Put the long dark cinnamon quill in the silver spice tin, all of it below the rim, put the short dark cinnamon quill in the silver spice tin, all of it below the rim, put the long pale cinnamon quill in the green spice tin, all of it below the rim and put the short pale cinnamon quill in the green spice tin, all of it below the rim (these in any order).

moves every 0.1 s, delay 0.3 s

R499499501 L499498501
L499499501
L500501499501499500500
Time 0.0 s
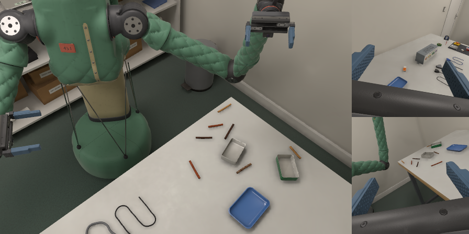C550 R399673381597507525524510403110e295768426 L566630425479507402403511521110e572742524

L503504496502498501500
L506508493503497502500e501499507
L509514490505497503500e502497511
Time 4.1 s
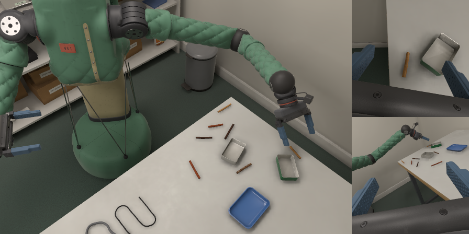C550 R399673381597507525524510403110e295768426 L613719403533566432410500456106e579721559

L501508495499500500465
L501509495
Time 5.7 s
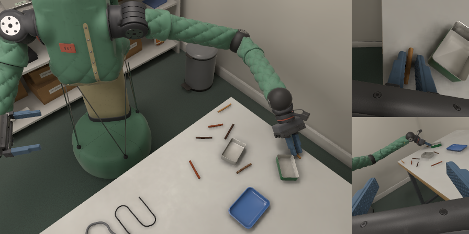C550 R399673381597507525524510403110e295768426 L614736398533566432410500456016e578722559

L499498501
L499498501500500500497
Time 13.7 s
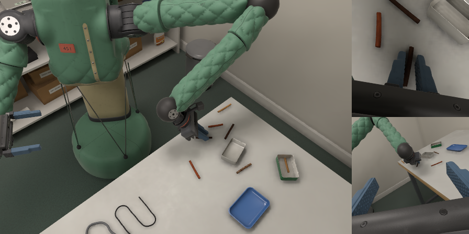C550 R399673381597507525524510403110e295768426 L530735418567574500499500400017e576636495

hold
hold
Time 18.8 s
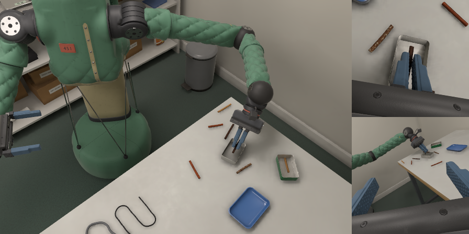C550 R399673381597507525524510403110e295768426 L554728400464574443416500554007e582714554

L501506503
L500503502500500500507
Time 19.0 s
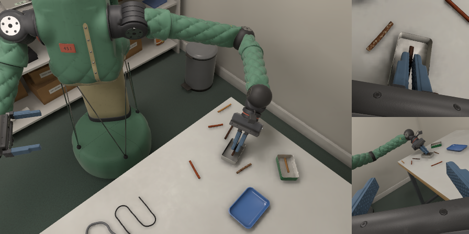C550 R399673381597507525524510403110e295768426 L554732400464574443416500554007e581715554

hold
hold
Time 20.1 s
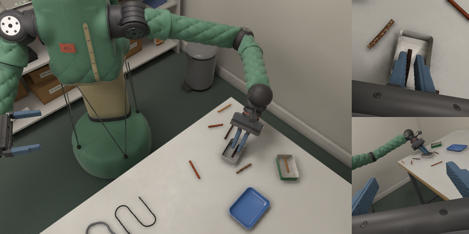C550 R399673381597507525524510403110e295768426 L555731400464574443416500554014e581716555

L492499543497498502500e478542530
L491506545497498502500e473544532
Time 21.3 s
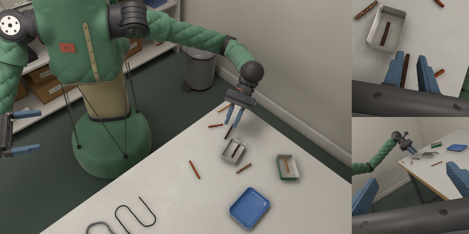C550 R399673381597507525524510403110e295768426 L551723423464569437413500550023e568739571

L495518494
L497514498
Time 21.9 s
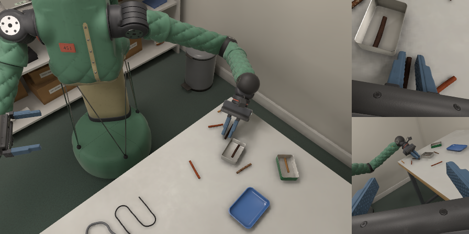C550 R399673381597507525524510403110e295768426 L549734418464569437413500550017e567740571

L499499501500500500490
hold
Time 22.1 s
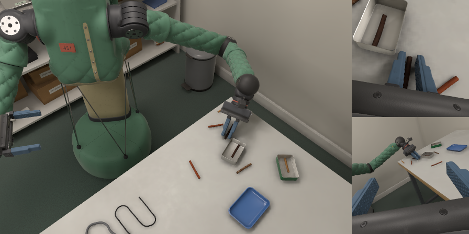C550 R399673381597507525524510403110e295768426 L549735418464569437413500550017e567741571

hold
hold
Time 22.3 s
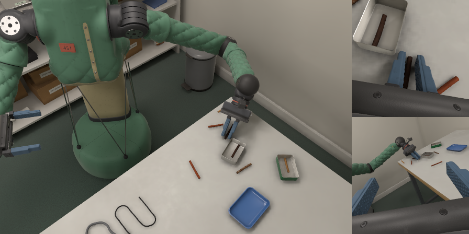C550 R399673381597507525524510403110e295768426 L549735418464569437413500550017e567741571

hold
hold
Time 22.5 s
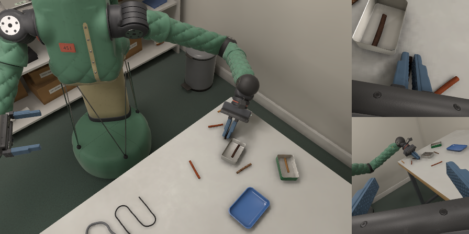C550 R399673381597507525524510403110e295768426 L549736418464569437413500550007e567741571

L499488501
L499478501
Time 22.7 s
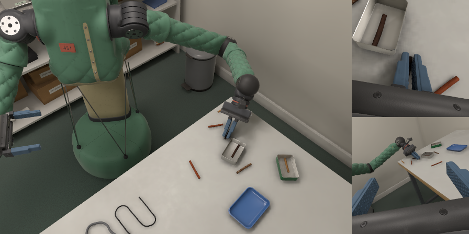C550 R399673381597507525524510403110e295768426 L549736418464569437413500550007e567741571

L499471498
L499470494500501500500e515479486
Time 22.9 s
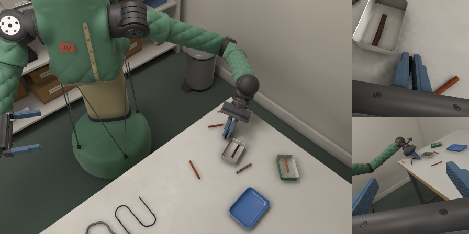C550 R399673381597507525524510403110e295768426 L549735418464569437413500550007e567741571

L500477483500502500500
L501486473500503500500
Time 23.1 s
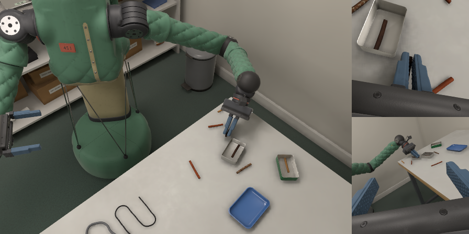C550 R399673381597507525524510403110e295768426 L549730418464569437413500550007e568740570

L500494473500503500500
L500498481
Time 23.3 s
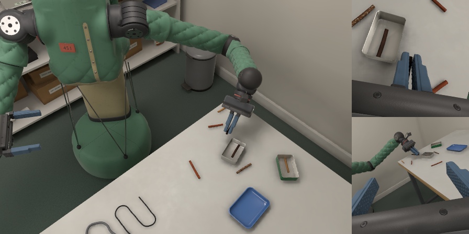C550 R399673381597507525524510403110e295768426 L549725416463569438414500551007e570736567

L499499492
hold
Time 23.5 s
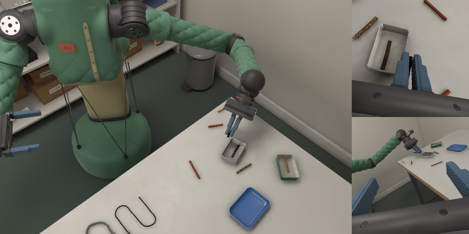C550 R399673381597507525524510403110e295768426 L549723409462569439415500553007e574730562

L499498501
hold
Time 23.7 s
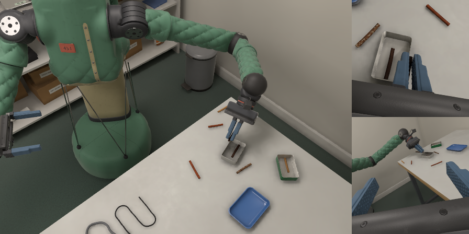C550 R399673381597507525524511403110e295768426 L549723406461569439415500553007e577726559

hold
hold
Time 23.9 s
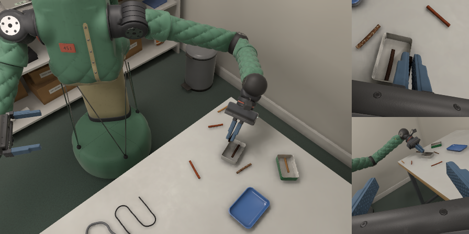C550 R399673381597507525524510403110e295768426 L549723406461569439415500553007e577726559

L499499492
L498500483
L497503476
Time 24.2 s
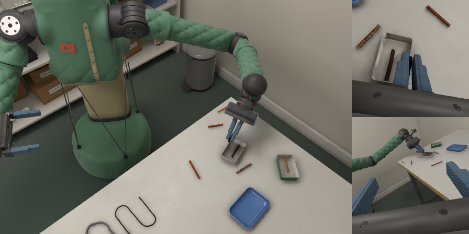C550 R399673381597507525524510403110e295768426 L549723406461569439415500553007e577726559

L497506475
L498509480
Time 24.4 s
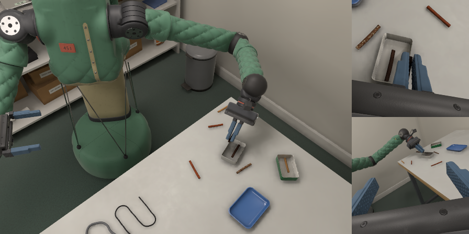C550 R399673381597507525524510403110e295768426 L549723405461569439415500553007e578725558

L498511488e507481489
L498514495
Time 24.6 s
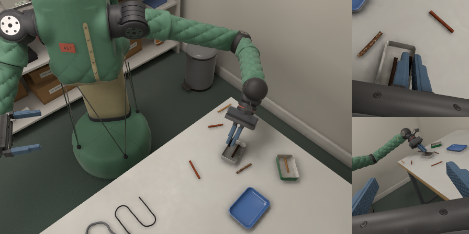C550 R399673381597507525524510403110e295768426 L549724400461569439416500554007e580720554

L499514499
L498513501
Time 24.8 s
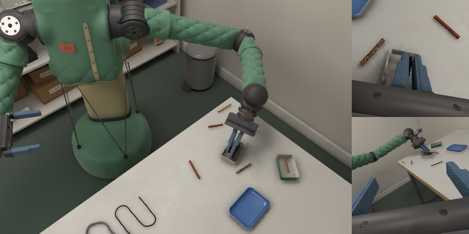C550 R399673381597507525524511403110e295768426 L548726395461569439416500554007e582716551

L498510501
L498506501
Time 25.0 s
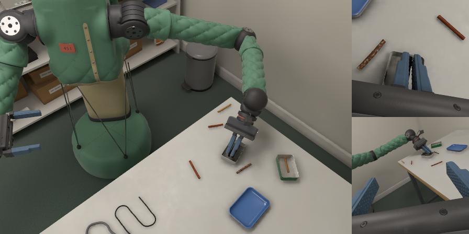C550 R399673381597507525524510403110e295768426 L548730393461569439415500553007e582714550

L499503501500500499507
hold
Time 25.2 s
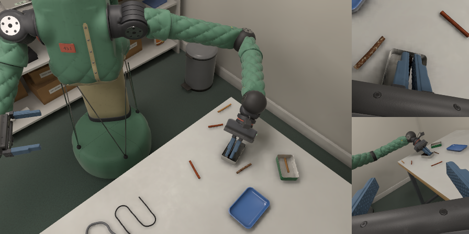C550 R399673381597507525524510403110e295768426 L548732393461569439415500553007e582715551

hold
hold
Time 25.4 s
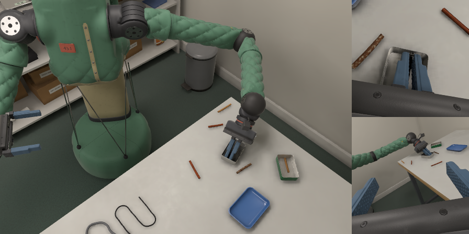C550 R399673381597507525524510403110e295768426 L548735393461569439415500553007e582716551

hold
hold
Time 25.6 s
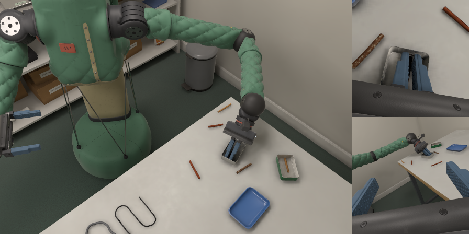C550 R399673381597507525524510403110e295768426 L548735393462569439415500553014e582716551

L499486502
L499472502
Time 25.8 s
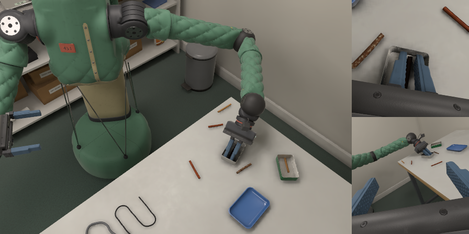C550 R399673381597507525524510403110e295768426 L548735393462569439415500553014e582716551

L498461503
L498458507500501500526
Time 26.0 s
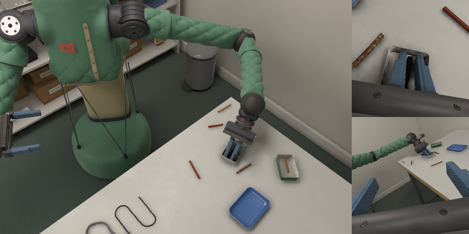C550 R399673381597507525524510403110e295768426 L548735393462570439415500553014e582716551

L499463518500503500500
L500474529500505500500
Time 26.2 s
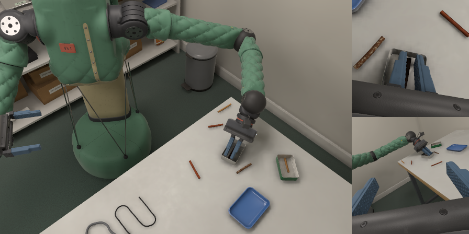C550 R399673381597507525524510403110e295768426 L548730393462569439415500553014e582715551

L500486541500507501500
L500493549500509501500
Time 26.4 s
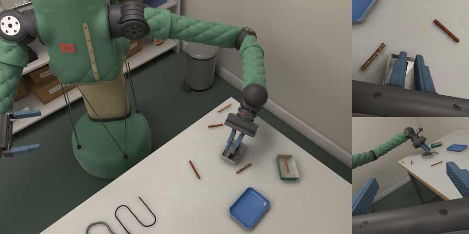C550 R399673381597507525524510403110e295768426 L548722394462570439416500554014e583713550

L500498553500510500500e481535525
L499500553500510500500
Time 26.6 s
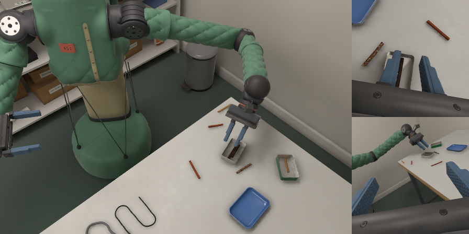C550 R399673381597507525524510403110e295768426 L548717400460570440417501556040e581717552

L499503553500509500500
L499507553501509500500
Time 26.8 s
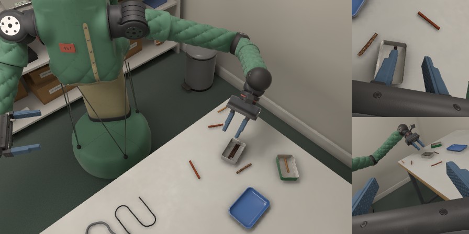C550 R399673381597507525524510403110e295768426 L549715410456569443421500561040e577726557

L500511554501510500500
L500513554501510500500
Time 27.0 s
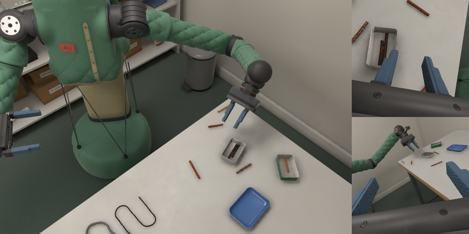C550 R399673381597507525524510403110e295768426 L549715420452569446425500566040e573734563

L500512549500509500500e479519526
L500509542500508500500
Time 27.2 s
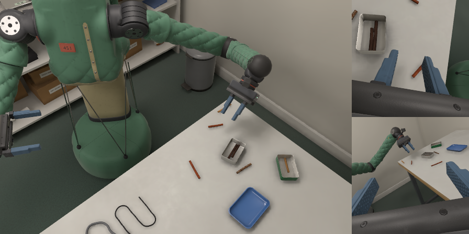C550 R399673381597507525524510403110e295768426 L549717431449569448429500570040e568741568

L499506530501506500500
L499504518
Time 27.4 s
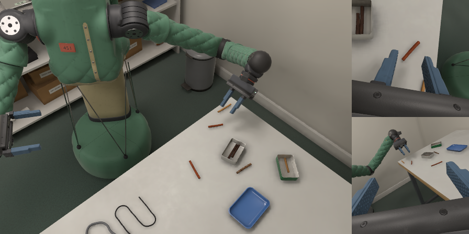C550 R399673381597507525524510403110e295768426 L549719439447569451433500574040e562747575

L499502509500502500500
L499499504500501500500
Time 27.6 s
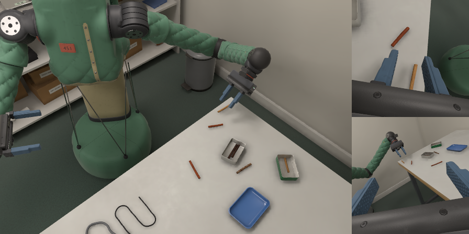C550 R399673381597507525524510403110e295768426 L550722451443569455438501579040e558750580

hold
hold
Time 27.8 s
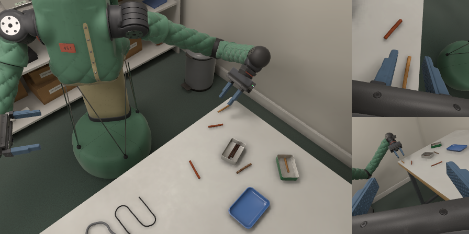C550 R399673381597507525524510403110e295768426 L550723455442569457440500580040e556752582

L496505498500500500494
L493512496
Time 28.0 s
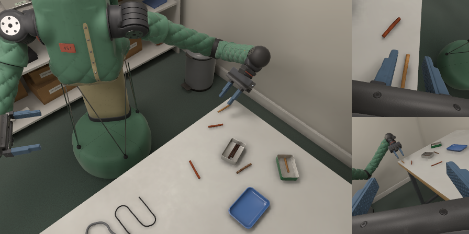C550 R399673381597507525524510403110e295768426 L550723456442569457441500581040e555752582

L491518495
L492521495
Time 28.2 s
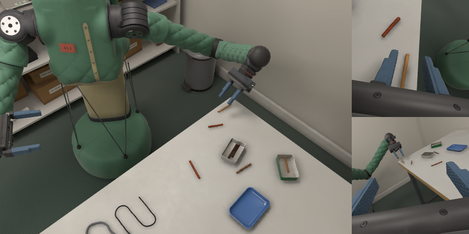C550 R399673381597507525524510403110e295768426 L550723456442569457441500581040e556752583

L494520497
L496515499500499500483
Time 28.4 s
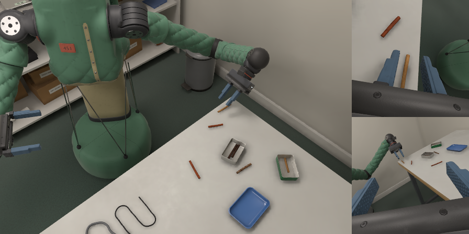C550 R399673381597507525524510403110e295768426 L549726455442569457441500581034e555753583

L498509500
L498505501
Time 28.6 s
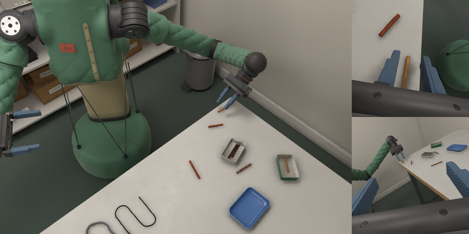C550 R399673381597507525524510403110e295768426 L547729454442569457441500581034e553755583

hold
L499499501
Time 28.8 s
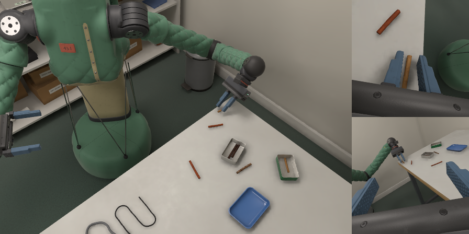C550 R399673381597507525524510403110e295768426 L546734453442569457440500580017e552756584

hold
L499498501500501499491
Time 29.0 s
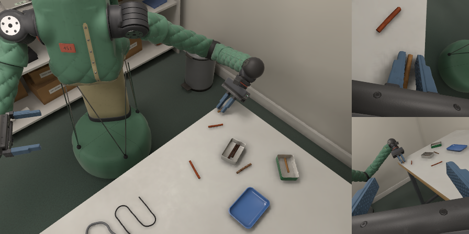C550 R399673381597507525524510403110e295768426 L546735453442569457440500580017e551757585

hold
L499498501500500500500
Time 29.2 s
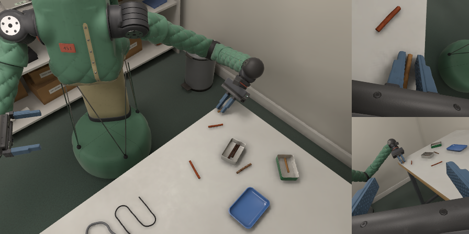C550 R399673381597507525524510403110e295768426 L546736453442569457440500580017e551757585

L499499501500499500497
hold
